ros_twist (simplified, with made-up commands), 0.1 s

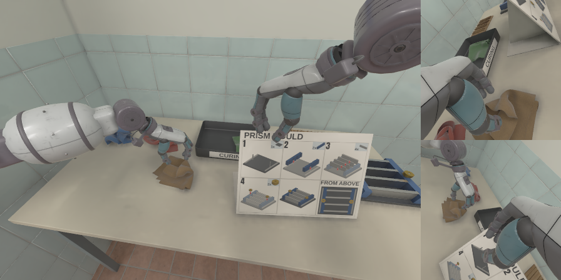R 554 -106 342, 0 0 -100, 78 63 0, 24, tips 21 35 153, 30 80 155, 6 80 155. L 662 188 101, -1 0 -100, -53 85 0, 51, tips 21 -22 153, 30 -94 155, 6 -94 154. Base. Head 6 40. Camera 211 8 588, 76 7 -64, 10 -100 0

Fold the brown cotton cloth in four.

right_twist: {linear: {x: 0.000, y: 0.000, z: 0.000}, angular: {x: 0.00, y: 0.00, z: 0.00}}
right_gripper: {position: 0.025}
right_thumb: {thumb_x: 0.000, thumb_y: 0.000, thumb_z: 0.000}
right_index: {index_x: 0.000, index_y: 0.000, index_z: 0.000}
right_middle: {middle_x: 0.000, middle_y: 0.000, middle_z: 0.000}
left_twist: {linear: {x: 0.015, y: 0.093, z: -0.004}, angular: {x: 0.00, y: 0.01, z: 0.68}}
left_gripper: {position: 0.051}
left_thumb: {thumb_x: 0.000, thumb_y: 0.000, thumb_z: 0.000}
left_index: {index_x: 0.000, index_y: 0.000, index_z: 0.000}
left_middle: {middle_x: 0.000, middle_y: 0.000, middle_z: 0.000}
cmd_vel: {linear: {x: 0.000, y: 0.000}, angular: {z: 0.00}}
head: {pan: 0.00, tilt: 0.00}
